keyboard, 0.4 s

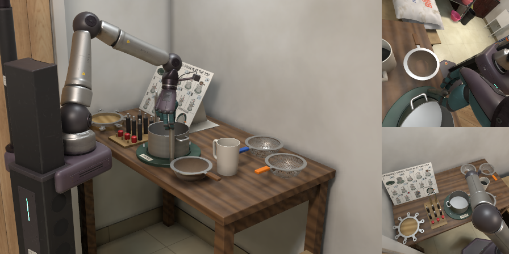R -65 761 1970, 6 97 24, -23 25 -94, 21, tips 15 27 124, 24 62 125, 7 64 125, -10 43 56, -22 42 51. Base. Camera 937, 0 36 93, 100 -1 0

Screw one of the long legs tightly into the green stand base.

> d1 q34 index 0 2 0 ring 0 -2 7 little 1 -1 4
